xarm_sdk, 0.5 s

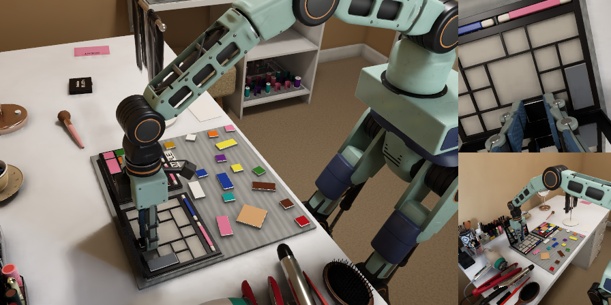R 686 23 41, 1 -1 -100, 0 100 -1, 26. Base. Camera 832 635 732, -37 -70 -61, -90 43 5
arm.set_servo_cartesian([686.4, 23.0, 40.5, -179.5, 0.6, 179.9])
arm.set_gripper_position(163)
base.move(0.0, 0.0, 0.0)

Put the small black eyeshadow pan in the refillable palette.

arm.set_servo_cartesian([686.2, 23.0, 39.0, -179.7, 0.1, 179.9])
arm.set_gripper_position(231)
base.move(-0.2, 0.0, 0.0)
